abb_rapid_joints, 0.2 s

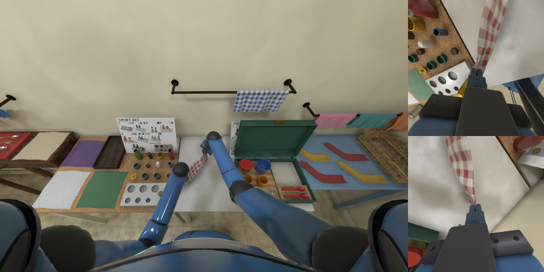R joints -18 29 62 8 -78 -123, 648 -7 151, 16 20 -97, 61 75 26, 2. L joints -19 -4 107 -14 -96 -22, 457 150 150, 16 19 -97, -61 -75 -25, 2. Torso joints 821. Base. Head 0 50. Camera 152 0 962, 62 0 -78, 0 -100 0
T_ROB_R: MoveAbsJ [-18.1,29.4,62.4,7.8,-77.9,-123.4], vmax, fine, tool0;
T_ROB_R: g_MoveTo 1.8;
T_ROB_L: MoveAbsJ [-19.1,-3.9,106.7,-14.0,-95.9,-22.4], vmax, fine, tool0;
T_ROB_L: g_MoveTo 1.7;
Set_torso [820.7];
Set_base [0.0,0.0,0.0];
Set_head [0.1,50.1];

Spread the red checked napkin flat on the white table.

T_ROB_R: MoveAbsJ [-17.1,26.8,64.1,8.3,-76.5,-124.6], vmax, fine, tool0;
T_ROB_R: g_MoveTo 2.9;
T_ROB_L: MoveAbsJ [-21.8,-5.2,105.4,-14.8,-93.8,-19.1], vmax, fine, tool0;
T_ROB_L: g_MoveTo 0.0;
Set_base [0.0,0.1,0.0];
Set_head [0.0,50.1];
